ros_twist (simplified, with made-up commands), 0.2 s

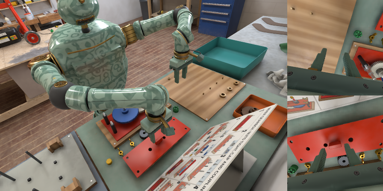R 618 -27 69, 0 0 -100, 0 -100 0, 47. L 488 257 132, 0 0 -100, 0 -100 0, 44. Base. Camera 878 -236 585, -63 41 -66, 63 77 -12

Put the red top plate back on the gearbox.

right_twist: {linear: {x: 0.003, y: 0.000, z: -0.058}, angular: {x: 0.00, y: 0.00, z: 0.00}}
right_gripper: {position: 0.047}
left_twist: {linear: {x: 0.000, y: 0.000, z: 0.000}, angular: {x: 0.00, y: 0.00, z: 0.00}}
left_gripper: {position: 0.044}
cmd_vel: {linear: {x: 0.000, y: 0.000}, angular: {z: 0.00}}
